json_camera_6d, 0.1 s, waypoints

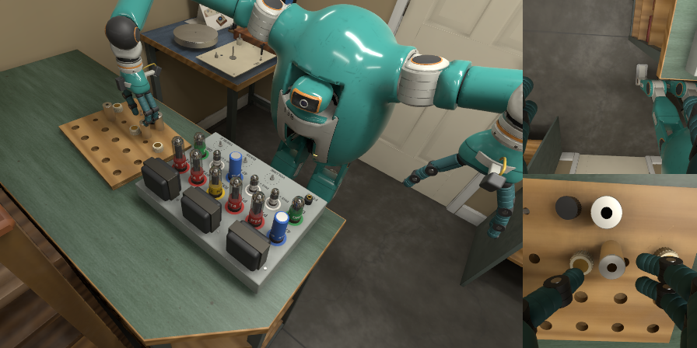R -347 -171 869, -10 68 73, 78 50 -36, 45, tips 0 -32 145, 12 31 147, -12 31 147. L 333 50 521, -11 68 73, -79 -51 35, 126, tips 0 75 145, 12 -74 147, -12 -74 147. Base. Camera 650, 11 -68 -73
{"right": {"position": [-0.347, -0.171, 0.869], "rotation": [0.613, -0.535, 0.581, 0.784, 0.504, -0.363], "gripper": 0.045, "thumb": [0.000, -0.032, 0.145], "index": [0.012, 0.031, 0.147], "middle": [-0.012, 0.031, 0.147]}, "left": {"position": [0.333, 0.050, 0.521], "rotation": [-0.607, 0.537, -0.586, -0.788, -0.505, 0.353], "gripper": 0.126, "thumb": [0.000, 0.075, 0.145], "index": [0.012, -0.074, 0.147], "middle": [-0.012, -0.074, 0.147]}, "base": [0.000, 0.000, 0.000]}

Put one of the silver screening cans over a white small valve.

{"right": {"position": [-0.348, -0.170, 0.869], "rotation": [0.612, -0.533, 0.584, 0.784, 0.505, -0.360], "gripper": 0.045, "thumb": [0.000, -0.031, 0.146], "index": [0.012, 0.031, 0.147], "middle": [-0.012, 0.031, 0.147]}, "left": {"position": [0.332, 0.050, 0.521], "rotation": [-0.607, 0.537, -0.587, -0.788, -0.505, 0.353], "gripper": 0.126, "thumb": [0.000, 0.075, 0.145], "index": [0.012, -0.074, 0.147], "middle": [-0.012, -0.074, 0.147]}, "base": [0.000, 0.000, 0.001]}
